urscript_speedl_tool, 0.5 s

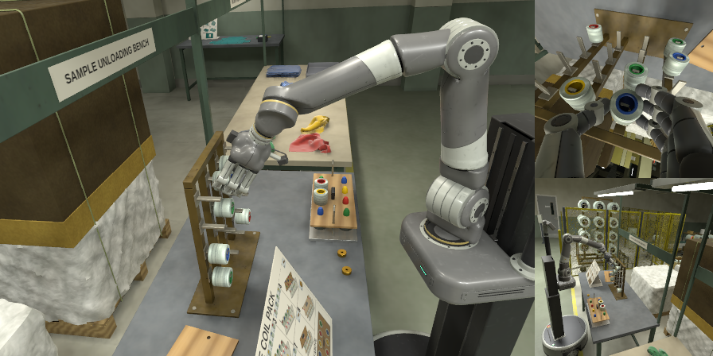R -130 511 900, -52 80 29, -14 26 -96, 48, tips 0 -33 174, 30 27 176, 0 39 178, -30 33 177. Base. Camera 902, -3 50 87, 100 5 0

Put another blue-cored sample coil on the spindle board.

speedl(in_tool([0.063, -0.011, -0.063, 0.01, 0.62, 0.07]), a=5)
rq_move(199)
set_thumb([0.000, -0.008, 0.004])
set_index([0.000, 0.001, 0.002])
set_middle([0.000, -0.002, 0.001])
set_ring([0.000, -0.002, -0.001])
set_base([0.000, 0.000, 0.000])
